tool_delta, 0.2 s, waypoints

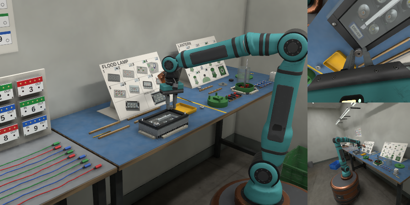R 91 659 1667, 0 100 0, -93 0 -37, 24. Base. Camera 730, 0 36 93, 100 -1 0

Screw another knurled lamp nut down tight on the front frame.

R500500500500500572476 B500500500
